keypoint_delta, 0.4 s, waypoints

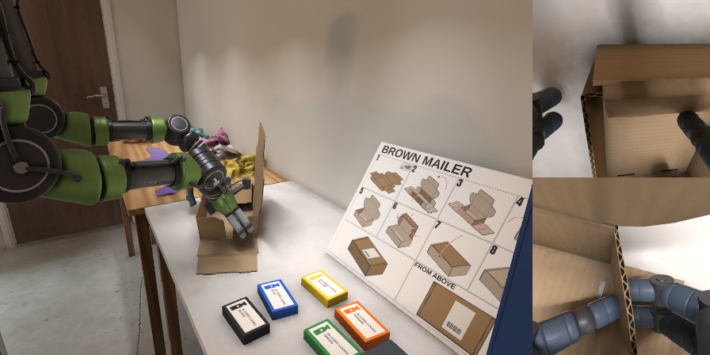R -56 416 768, 48 87 10, 40 -12 -91, 0, tips 0 -7 127, 12 7 130, -12 6 130. L -175 395 957, 14 97 -21, 99 -14 2, 98, tips 0 57 145, 12 -58 147, -12 -58 146. Base. Camera 1222, 0 32 95, 100 1 0

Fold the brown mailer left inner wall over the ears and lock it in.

R501500500499501501499501501t500513492i500487493m500486491 L501500500494502500503500501t500499501i500500500m500500500 B500500500
